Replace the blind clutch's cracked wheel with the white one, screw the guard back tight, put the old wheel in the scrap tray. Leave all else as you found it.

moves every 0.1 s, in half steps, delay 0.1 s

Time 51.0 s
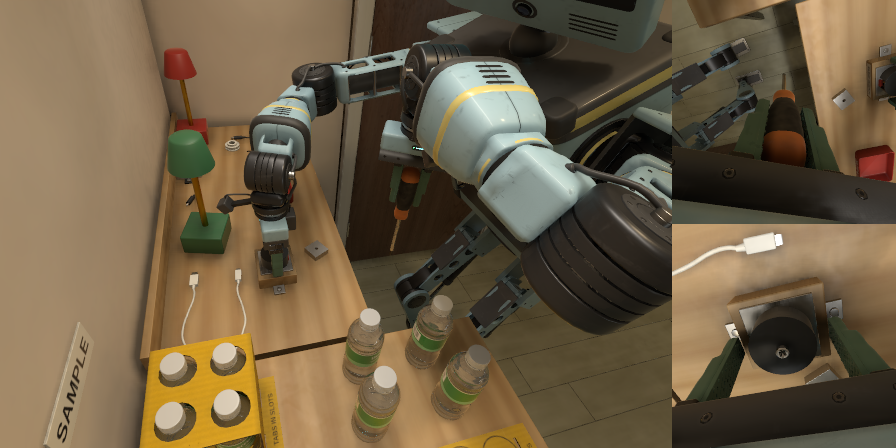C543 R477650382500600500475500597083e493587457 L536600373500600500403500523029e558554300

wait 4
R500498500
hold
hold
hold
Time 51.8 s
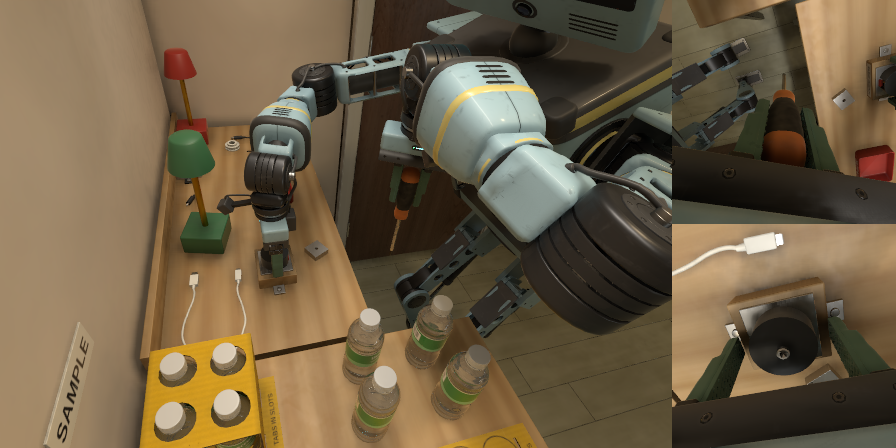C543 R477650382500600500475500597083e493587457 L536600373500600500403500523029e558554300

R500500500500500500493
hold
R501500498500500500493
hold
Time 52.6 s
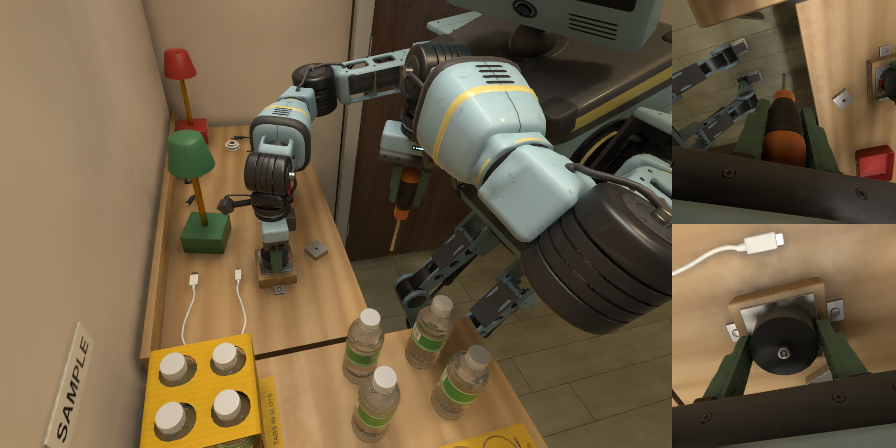C543 R477650382500600500475500597058e493587457 L536600373500600500403500524029e558554300

R500500500500500500493
hold
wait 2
R500494500
R500490500
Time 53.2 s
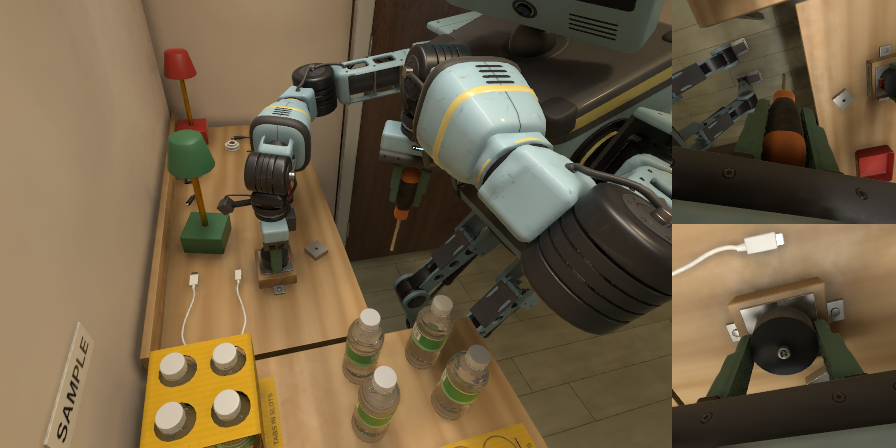C543 R477650382500600500475500597057e493587457 L536600373500600500403500523029e558554300

R500486500
R500488500
R500492500
hold
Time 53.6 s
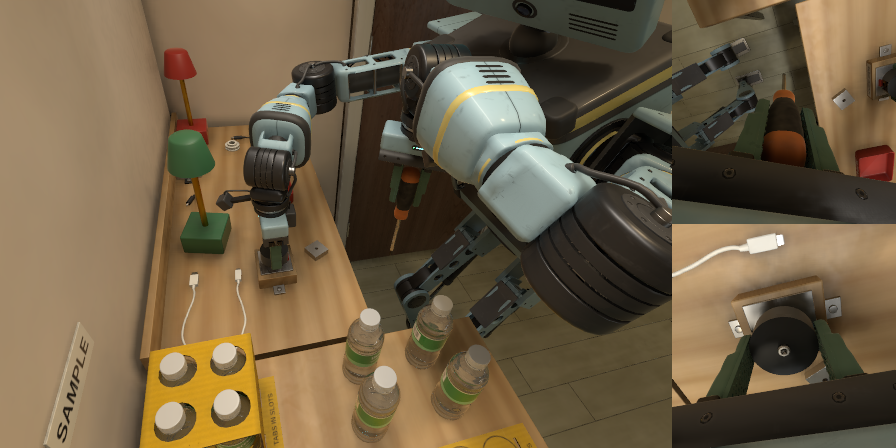C543 R477647382500600500475500597057e493586457 L536600373500600500403500523029e558554300

hold
hold
R500486504
R499472511
R494464531
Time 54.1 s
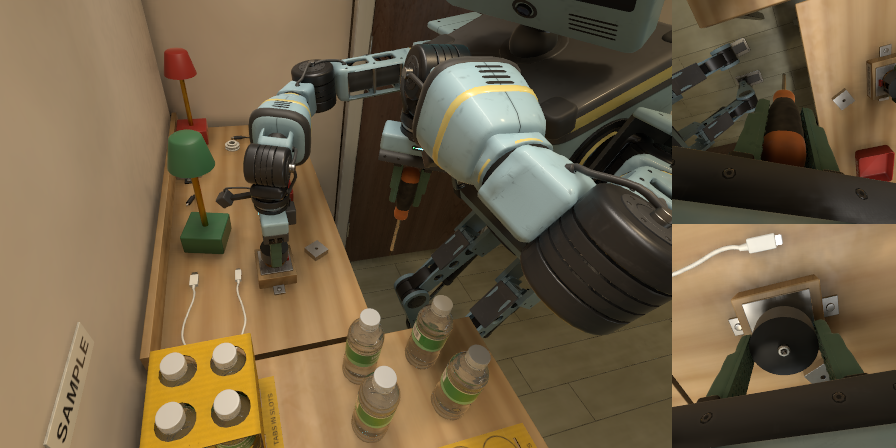C543 R477645382500600500475500597057e493585458 L536600373500600500403500523029e558554300

R490468553
R487484574500500500500
R483504585
R483524585e499502580
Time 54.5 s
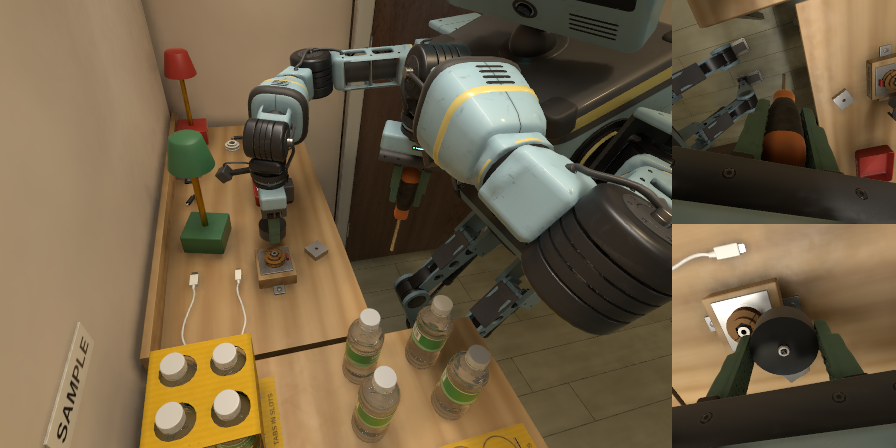C543 R474640395499600500475500597057e491582469 L536600373500600500403500524029e558554300

R485538582
R487552569
R490562553
R493556532
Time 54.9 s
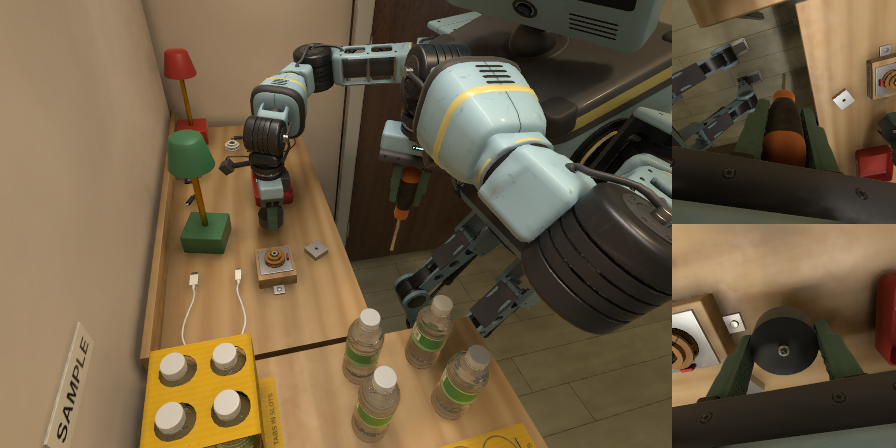C543 R471650412500600500475500597057e492585485 L536600373500600500403500523029e558554300

R497544516
R498528508
R499516502
hold
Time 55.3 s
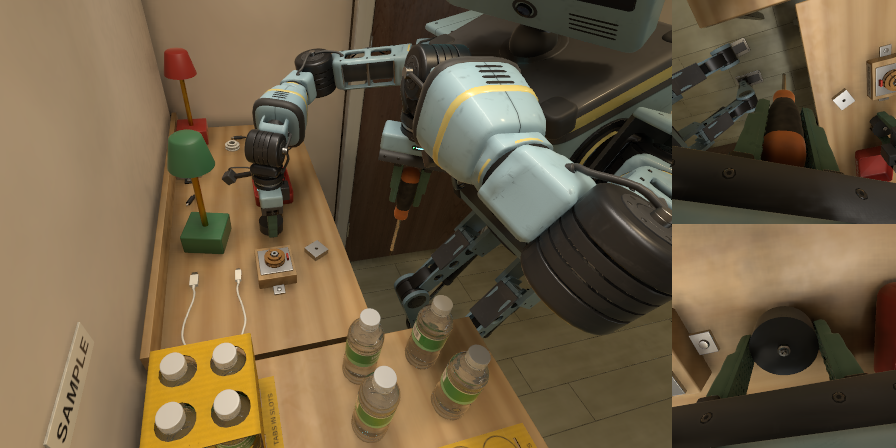C543 R470658415500600500475500597057e493589488 L536600373500600500403500523029e558554300

hold
hold
R500500500500500500519
hold
hold
